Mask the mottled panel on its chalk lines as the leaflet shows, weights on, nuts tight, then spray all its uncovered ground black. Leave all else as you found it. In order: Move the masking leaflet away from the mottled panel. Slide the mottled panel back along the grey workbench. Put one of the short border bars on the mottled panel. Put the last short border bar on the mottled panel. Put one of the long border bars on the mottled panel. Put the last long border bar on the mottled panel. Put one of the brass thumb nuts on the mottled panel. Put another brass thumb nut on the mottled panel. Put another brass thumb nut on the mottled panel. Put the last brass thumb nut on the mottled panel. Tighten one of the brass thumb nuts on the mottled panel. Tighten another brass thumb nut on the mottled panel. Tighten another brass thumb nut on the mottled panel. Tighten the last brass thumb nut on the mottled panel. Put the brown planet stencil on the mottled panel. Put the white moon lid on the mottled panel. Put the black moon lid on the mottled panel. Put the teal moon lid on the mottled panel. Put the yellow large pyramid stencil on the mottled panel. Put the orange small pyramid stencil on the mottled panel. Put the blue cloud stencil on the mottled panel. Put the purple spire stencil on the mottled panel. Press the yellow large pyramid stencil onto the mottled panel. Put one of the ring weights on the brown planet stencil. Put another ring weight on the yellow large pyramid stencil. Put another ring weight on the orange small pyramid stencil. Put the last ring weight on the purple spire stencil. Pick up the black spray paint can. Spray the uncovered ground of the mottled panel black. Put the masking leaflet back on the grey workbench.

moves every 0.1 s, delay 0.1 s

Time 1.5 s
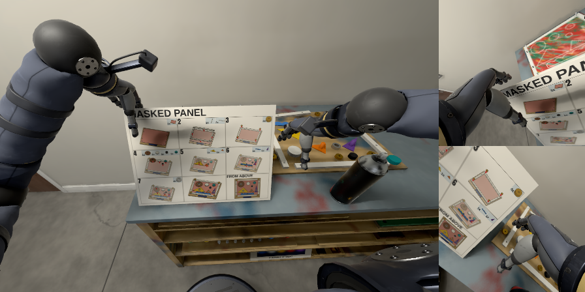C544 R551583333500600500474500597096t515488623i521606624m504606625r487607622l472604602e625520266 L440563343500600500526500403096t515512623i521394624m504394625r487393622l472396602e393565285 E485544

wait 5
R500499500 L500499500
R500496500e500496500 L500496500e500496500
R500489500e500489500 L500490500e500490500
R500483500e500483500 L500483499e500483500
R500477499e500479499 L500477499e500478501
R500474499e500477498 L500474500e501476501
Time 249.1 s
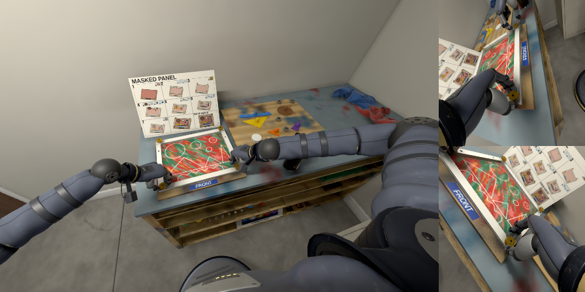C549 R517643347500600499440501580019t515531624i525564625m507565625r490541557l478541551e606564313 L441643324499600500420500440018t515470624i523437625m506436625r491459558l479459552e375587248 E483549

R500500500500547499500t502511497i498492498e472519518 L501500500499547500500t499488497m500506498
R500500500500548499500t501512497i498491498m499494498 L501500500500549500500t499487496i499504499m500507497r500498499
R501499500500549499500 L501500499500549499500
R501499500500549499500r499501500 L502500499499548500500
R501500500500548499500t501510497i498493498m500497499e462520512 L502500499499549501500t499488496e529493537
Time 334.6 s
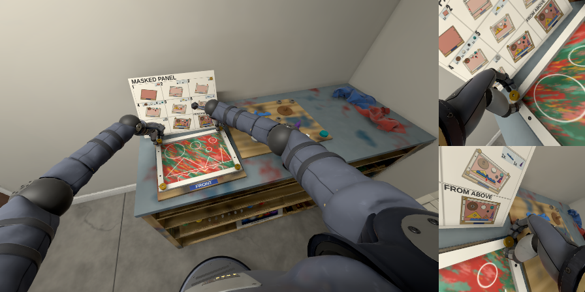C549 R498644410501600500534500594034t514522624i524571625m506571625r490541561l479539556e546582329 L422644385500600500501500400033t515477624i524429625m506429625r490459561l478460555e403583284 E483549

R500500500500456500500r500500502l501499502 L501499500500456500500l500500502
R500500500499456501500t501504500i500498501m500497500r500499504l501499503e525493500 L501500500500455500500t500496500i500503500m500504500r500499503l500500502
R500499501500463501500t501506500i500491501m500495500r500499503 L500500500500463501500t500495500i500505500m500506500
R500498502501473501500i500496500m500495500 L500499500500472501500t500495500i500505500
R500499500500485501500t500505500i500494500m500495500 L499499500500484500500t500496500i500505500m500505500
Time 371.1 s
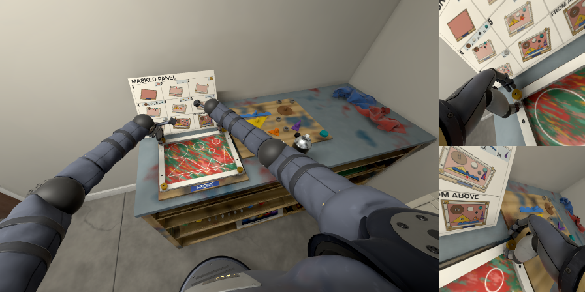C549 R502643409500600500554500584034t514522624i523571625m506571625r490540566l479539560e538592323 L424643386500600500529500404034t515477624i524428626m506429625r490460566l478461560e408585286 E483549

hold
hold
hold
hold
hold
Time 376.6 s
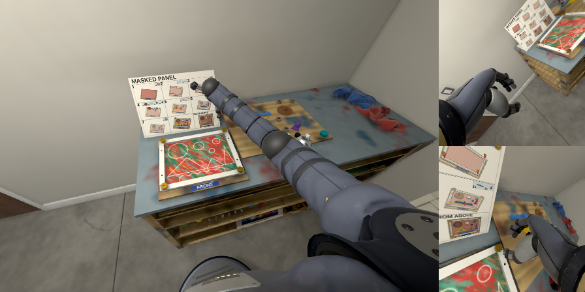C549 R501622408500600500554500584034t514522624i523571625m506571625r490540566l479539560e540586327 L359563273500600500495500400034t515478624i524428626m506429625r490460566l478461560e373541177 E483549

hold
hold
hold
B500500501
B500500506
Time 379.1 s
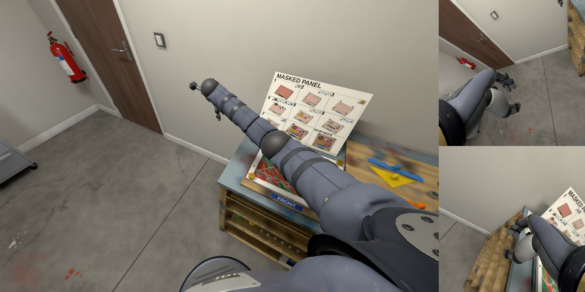C549 R500622408501600500554500584034t514522624i523571625m506571625r490540566l479539560e540586327 L359563272500600500495500400034t515478624i524428626m506429625r490460566l478461560e373541176 E483549

B500500584
B500500584
B500500582
B500500581
B500500579
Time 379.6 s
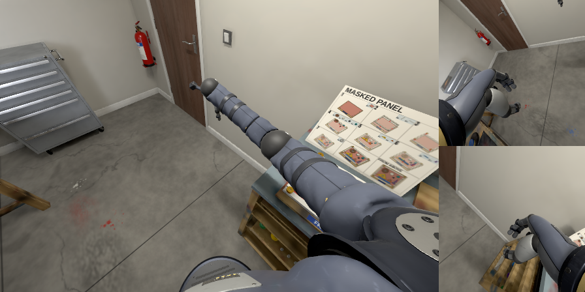C549 R500622408501600500554500584034t514522624i523571625m506571625r490540566l479539560e540586327 L359563273500600500495500400034t515478624i524428626m506429625r490460566l478461560e373541176 E483549

B500500576
B500500573
R501500500 B500500569
B500500565
B500500561
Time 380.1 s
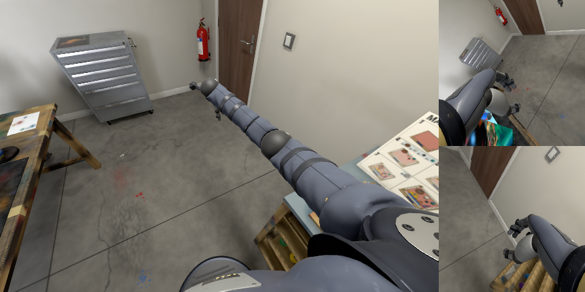C549 R500622408501600500554500584034t514522624i523571625m506571625r490540566l479539560e540586327 L359563273500600500495500400034t515478624i524428626m506429625r490460566l478461560e373541176 E483549

R501500500 B500500557
L501500501 B500500552
R501500500 B500500547
R502500500 B500500542
B500500536
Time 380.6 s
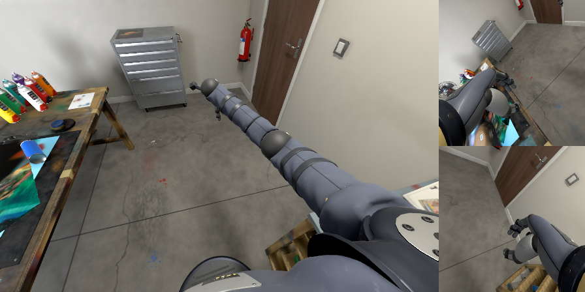C549 R500622408501600500554500584034t514522624i523571625m506571625r490540566l479539560e540586327 L359563273500600500495500400034t515478624i524428626m506429625r490460566l478461560e373541177 E483549

B500500530
B500500524
L501499501 B500500518
R502500500 B500500512
L501500501 B500500506
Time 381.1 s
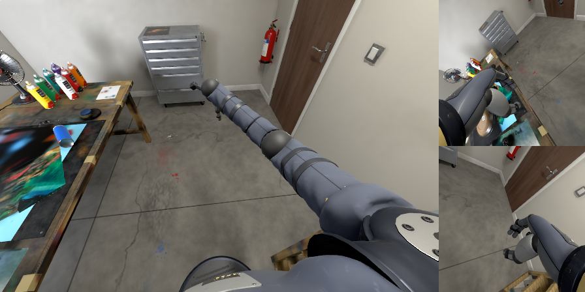C549 R501622408501600500554500584034t514522624i523571625m506571625r490540566l479539560e540586327 L359563273500600500495500400034t515478624i524428626m506429625r490460566l478461560e373541177 E483549

B497500501
B490500500
B481500500
B471500500
B462500499
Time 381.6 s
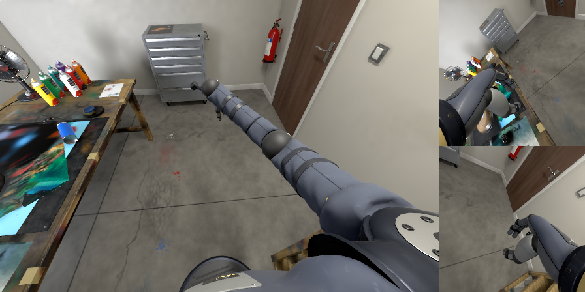C549 R501623408501600500554500584034t514522624i523571625m506571625r490540566l479539560e541586325 L359563273500600500495500400034t515478624i524428626m506429625r490460566l478461560e373541175 E483549

B455500500
B448500500
B442500500
B438500500
B435500501
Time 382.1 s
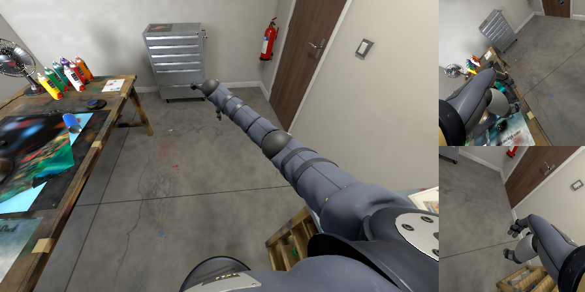C549 R501622408500600500554500584034t514522624i523571625m506571625r490540566l479539560e541586326 L359563273500600500495500400034t515478624i524428626m506429625r490460566l478461560e373541176 E483549

B432500501
B431499501
B432499501
B434500499
B437500498
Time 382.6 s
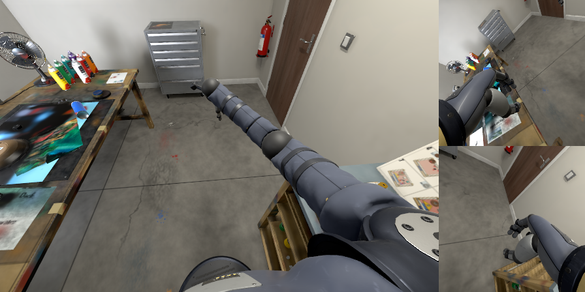C549 R501622408500600500554500584034t514522624i523571625m506571625r490540566l479539560e540586327 L359563273500600500495500400034t515478624i524428626m506429625r490460566l478461560e373541177 E483549

B441500500
B447500501
B454500501
B461500501
B469500500
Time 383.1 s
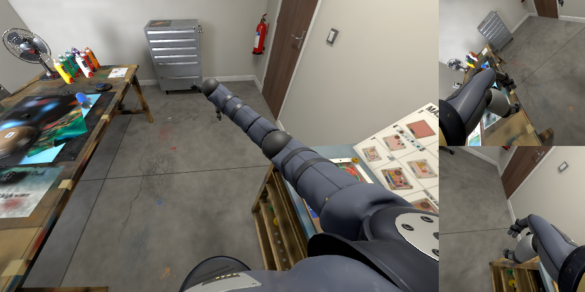C549 R501622409500600500554500584034t514522624i523571625m506571625r490540566l479539560e540587327 L359563273500600500495500400034t515478624i524428626m506429625r490460566l478461560e372541178 E483549

B478500500
B488500500
B496500498
B500500491
B501500480
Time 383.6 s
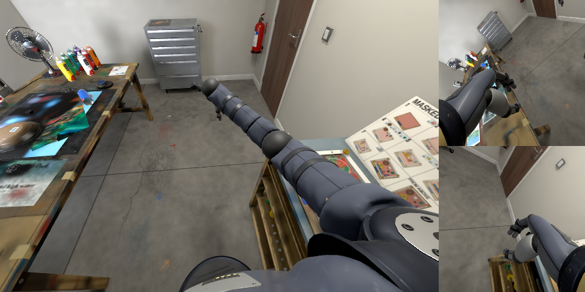C549 R501622409500600500554500584034t514522624i523571625m506571625r490540566l479539560e540587327 L359563273500600501495501400034t515478624i524428626m506429625r490460566l478461560e373541177 E483549

L501500502 B501500467
R503500500 B500500455
L502499501500501500500 B500500445
R503500500 B500500438
B500500432
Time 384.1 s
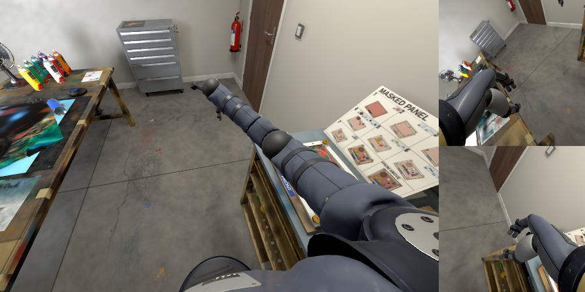C549 R501622408501600500554500584034t514522624i523571625m506571625r490540566l479539560e541586327 L359563274501600500495500400034t515478624i524428626m506429625r490460566l478461560e372541177 E483549

B500500427
L501499500 B500500424
B500500424
R501500500 B500500426
R501500500500501500500 B500500430
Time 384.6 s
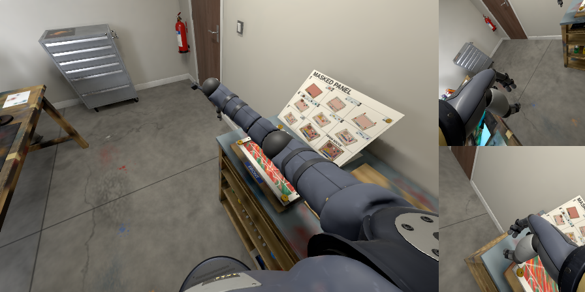C549 R502622408500600500554500584034t514522624i523571625m506571625r490540566l479539560e541587327 L359563274501600500494500400034t515478624i524428626m506429625r490460566l478461560e372541177 E483549

R500500499 B500500436
R499499499500500500500 B500500444
B500500454
L500500498 B500500465
R498500499 B500500477
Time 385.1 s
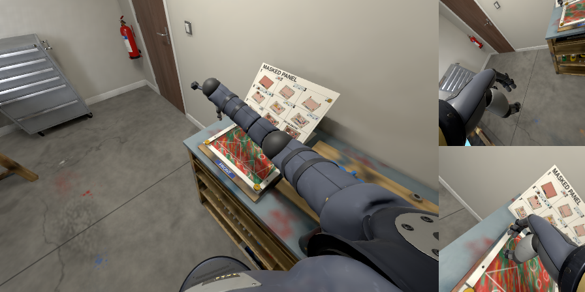C549 R502622408500600500555500584034t514522624i523571625m506571625r490540566l479539560e541587326 L359563274500600500494500400034t515478624i524428626m506429625r490460566l478461560e372541177 E483549

L499500498 B500500489
R497499500
R498499500 L499500498500499500500
hold
hold
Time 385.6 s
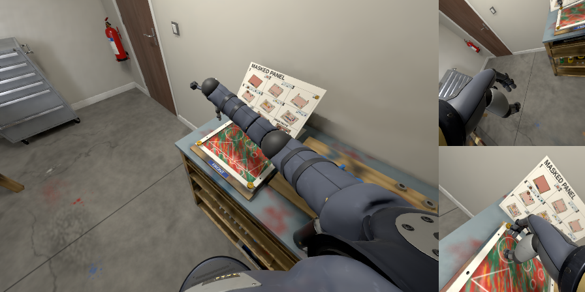C549 R501622408500600500555500584034t514522624i523571625m506571625r490540566l479539560e540586327 L359563273500600500495500400034t515478624i524428626m506429625r490460566l478461560e373541177 E483549

hold
hold
E498500
E484500
E457500
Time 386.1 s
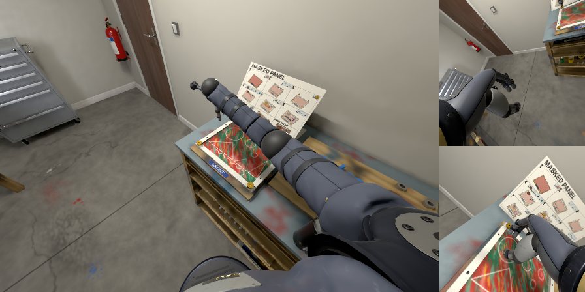C549 R501622408500600500555500584034t514522624i523571625m506571625r490540566l479539560e540586327 L359563273500600500496500400034t515478624i524428626m506429625r490460566l478461560e373541176 E483549

E423500
E393500
E375500
E373500
E387500
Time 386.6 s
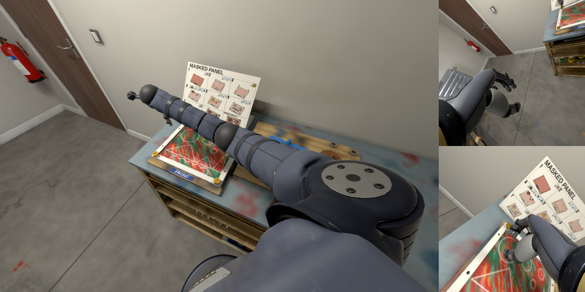C549 R429622394500600500516500599034t514522624i523571625m506571625r490540566l479539560e498586335 L354563213500600500536500407034t515478624i524428626m506429625r490460566l478461560e405541131 E459549

E416500
E451500
hold
hold
hold
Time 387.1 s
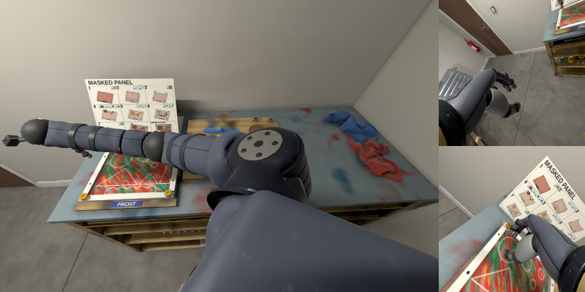C549 R367622350500600500473500596034t514522624i523571625m506571625r490540566l479539560e454586326 L375563154500600500572500430034t515478624i524428626m506429625r490460566l478461560e456541101 E434549

hold
hold
hold
hold
hold
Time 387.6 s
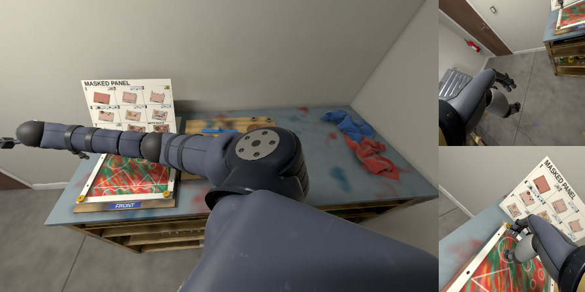C549 R366622349500600500473500596034t514522624i523571625m506571625r490540566l479539560e453586325 L375563153500600500572500431034t515478624i524428626m506429625r490460566l478461560e457541101 E434549

hold
hold
hold
hold
hold
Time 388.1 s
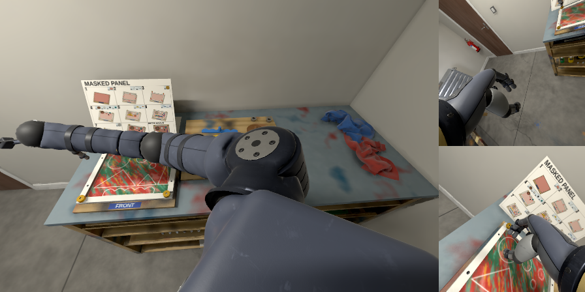C549 R366622349500600500473500596034t514522624i523571625m506571625r490540566l479539560e453586325 L375563153500600500572500431034t515478624i524428626m506429625r490460566l478461560e457541101 E434549

hold
hold
hold
hold
hold
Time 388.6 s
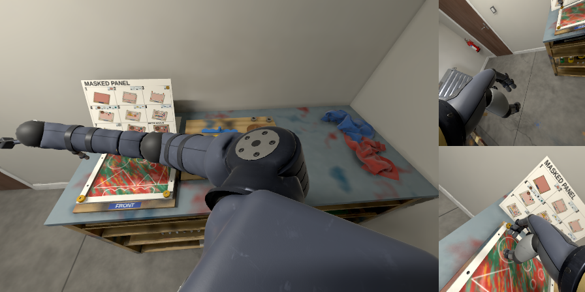C549 R366622349500600500473500596034t514522624i523571625m506571625r490540566l479539560e453586325 L375563153500600500572500431034t515478624i524428626m506429625r490460566l478461560e457541101 E434549

hold
hold
hold
hold
hold
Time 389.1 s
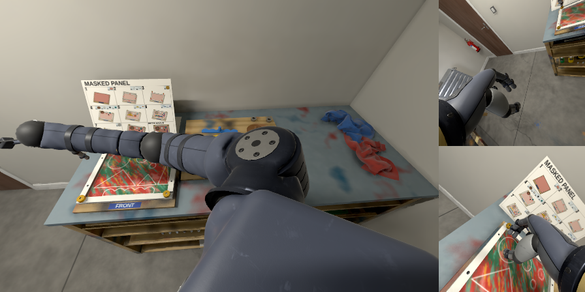C549 R366622349500600500473500596034t514522624i523571625m506571625r490540566l479539560e453586325 L375563153500600500572500431034t515478624i524428626m506429625r490460566l478461560e457541101 E434549

hold
hold
hold
hold
R511497504500502500500
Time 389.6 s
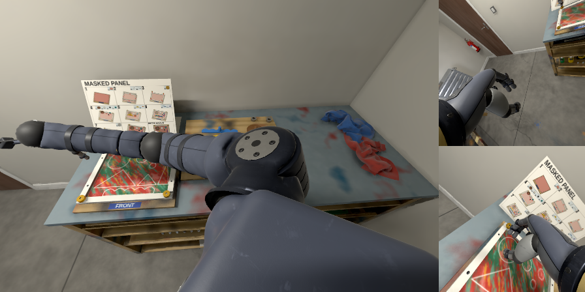C549 R366622349500600500473500596034t514522624i523571625m506571625r490540566l479539560e453586325 L375563153500600500572500431034t515478624i524428626m506429625r490460566l478461560e457541101 E434549

R524493508500504500500t501503500i500497500m500498500
R538490514500506500500t501506499m500497499r500500499l500500499
R548487517500507500500t500502500m500498500r500500499
R555486519499508500500t501507499i500497499m500497499
R557486520499509499500t500498501i501500500m500501501r500500501
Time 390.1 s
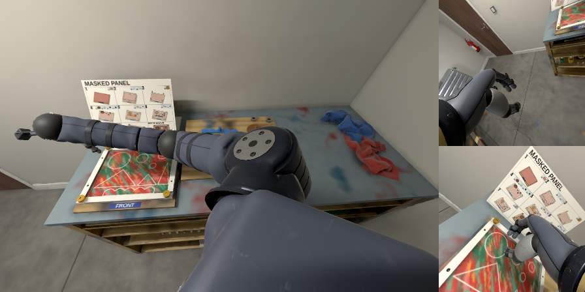C549 R381618355500600501481499598028t515526624i523569625m506569625r490540566l478539559e464592334 L375563153500600500572500431034t515478624i524428626m506429625r490460566l478461560e457541101 E434549

R557486520500509499500t500498501m500501501r500500501l501500501
R557487520500509499500i500501501m500501501e544493533
R557489520500509499500t500499500e551471545
R557491521499509499500e554462544
R559493521499509499500e555467533
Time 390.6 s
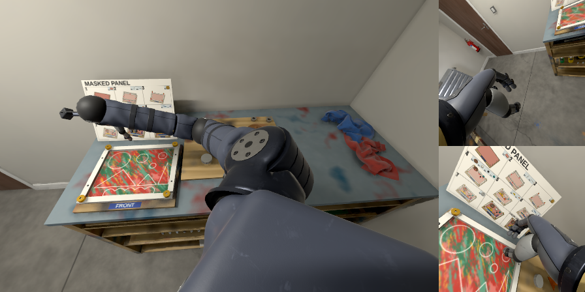C549 R412611366499600501497499600029t515525625i524569626m506569625r490540566l479539560e488591352 L375563153500600500572500431034t515478624i524428626m506429625r490460566l478461560e457541101 E434549

R559493520499509499500e555475522
R559495520499510500500e555479514
R559496521499510500500
R559498521499509499500
R559499521499509499500
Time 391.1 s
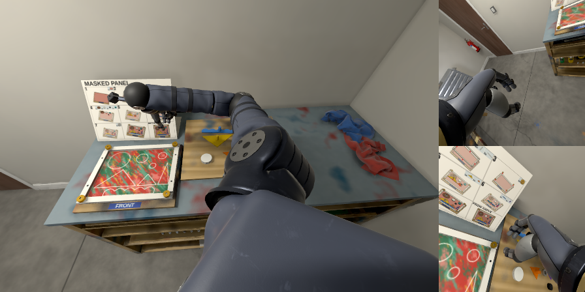C549 R444608377499600500514500599029t515525624i524568626m506569625r490540566l479539560e519576363 L375563153500600500572500431034t515478624i524428626m506429625r490460566l478461560e457541101 E434549

R559500520500509500500
R558501520500509500500
R558502520500509499500 L500500499
R558503520500509499500e532425480
R558505520499509500500e524441477
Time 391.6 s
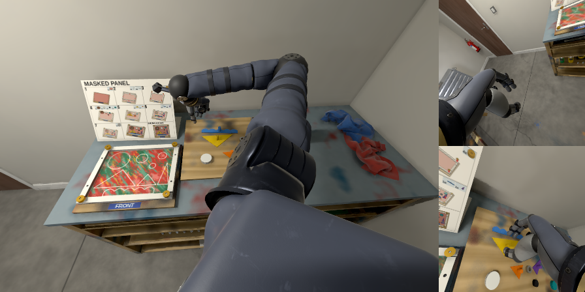C549 R476609388500600500531500595029t515525624i524568626m506569625r490540566l479539560e547544361 L375563153500600500572500431034t515478624i524428626m506429625r490460566l478461560e457541101 E434549

R558508520499510500500
R558511521500510500500
R558513521500509500500
R557515520500508500500
R556517519501509499500
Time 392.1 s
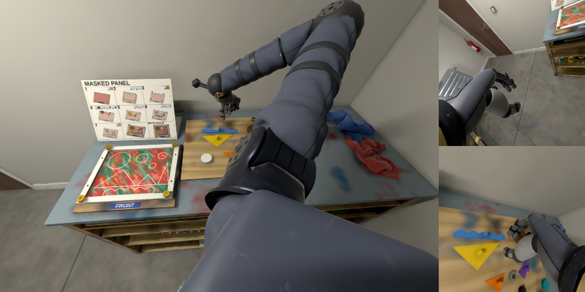C549 R508614400500600500547501588029t515525624i524568626m506569625r490540566l479539560e557521350 L375563153500600500572500431034t515478624i524428626m506429625r490460566l478461560e457541101 E434549

R555519519501509499500
R554522519500508500500
R550524518500508500500
R545525515500507499500
R532524511500505499500
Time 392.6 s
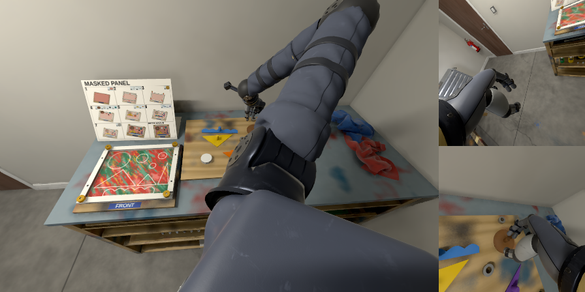C549 R537625410499600500561501579029t515525624i524568626m506569625r490540566l479539560e559519348 L375563153500600500572500431034t515478624i524428626m506429625r490460566l478461560e457541101 E434549

R518520506
R507511502501501500500
R502503500
hold
hold
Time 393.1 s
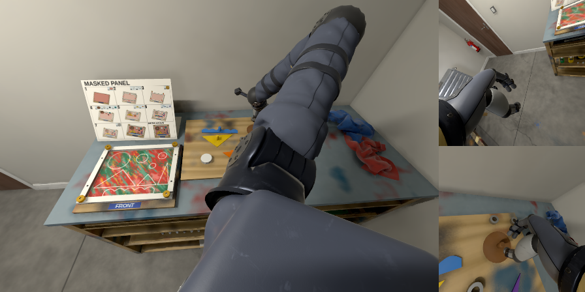C549 R547634413500600500565500576029t515525624i524568626m506569625r490540566l479539560e558524350 L375563153500600500572500431034t515478624i524428626m506429625r490460566l478461560e457541101 E434549

hold
hold
hold
hold
R499509500
